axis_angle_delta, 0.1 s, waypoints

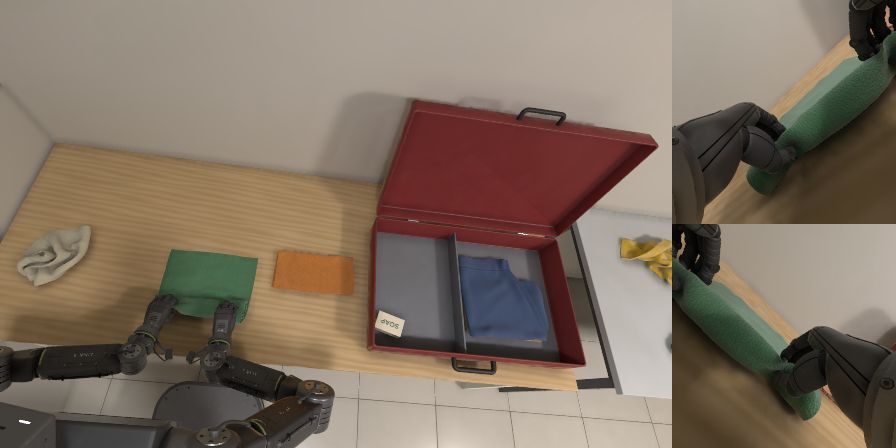R 412 -93 805, 46 4 -89, 88 8 46, 7, tips 14 34 101, 18 54 104, 3 54 104, -11 53 102, -23 53 92. L 415 67 804, 46 -5 -89, -88 9 -46, 10, tips 14 -33 102, 17 -55 105, 3 -55 105, -11 -54 103, -23 -53 92. Base. Camera 180 -328 1965, 45 -7 -89, 7 -99 12

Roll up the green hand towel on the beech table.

right position: -0.1 0.0 -0.1; rotation: 0.01 1.00 -0.09 0.3; gripper: 0.0; thumb: 0.0 0.2 0.0; index: 0.0 -0.6 -0.1; middle: 0.0 -0.4 -0.1; ring: 0.0 -0.4 0.0; little: 0.0 -0.2 0.0
left position: 0.0 0.2 -0.2; rotation: 0.64 0.77 -0.01 0.5; gripper: 0.0; thumb: -0.1 -0.3 0.0; index: 0.0 0.7 -0.1; middle: 0.0 0.5 -0.1; ring: 0.0 0.4 -0.1; little: 0.0 0.1 0.0
base: 0.0 0.0 0.0
